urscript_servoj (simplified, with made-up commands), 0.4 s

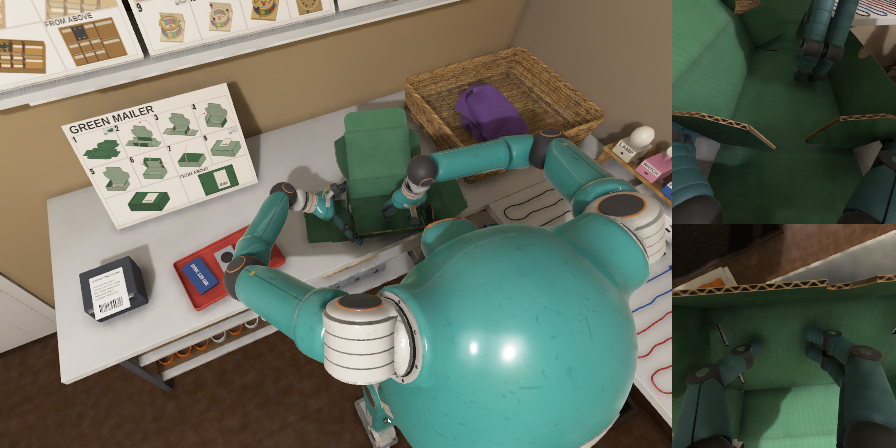R joints 68 41 -72 109 59 -84 5, 408 -80 21, 14 0 -99, 22 97 3, 46, tips 0 -32 145, 12 31 146, -12 32 147. L joints 55 37 -55 66 124 -64 -2, 466 31 19, -20 -85 -49, -98 22 1, 126, tips 0 103 125, 12 -104 127, -12 -98 132. Torso joints 478. Base. Camera -119 346 936, 52 -22 -83, -37 -93 2
right: servoj([1.1926, 0.7133, -1.2621, 1.9051, 1.0302, -1.4737, 0.0875])
right: rq_move(162)
right: set_thumb([0.000, -0.032, 0.145])
right: set_index([0.012, 0.031, 0.146])
right: set_middle([-0.012, 0.032, 0.147])
left: servoj([0.9547, 0.6450, -0.9663, 1.1500, 2.1647, -1.1121, -0.0305])
left: rq_move(0)
left: set_thumb([0.000, 0.103, 0.125])
left: set_index([0.012, -0.104, 0.127])
left: set_middle([-0.012, -0.098, 0.132])
set_torso([0.478])
set_base([0.000, 0.000, 0.0000])

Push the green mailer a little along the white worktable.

right: servoj([1.1660, 0.7226, -1.2688, 1.8987, 1.0036, -1.4277, 0.0752])
right: rq_move(158)
right: set_thumb([0.000, -0.033, 0.148])
right: set_index([0.012, 0.032, 0.147])
left: servoj([0.9718, 0.6492, -0.9728, 1.1658, 2.1540, -1.1100, -0.0058])
left: set_thumb([0.000, 0.099, 0.128])
left: set_index([0.012, -0.101, 0.130])
left: set_middle([-0.012, -0.089, 0.137])
set_torso([0.476])
set_base([0.000, 0.000, -0.0002])
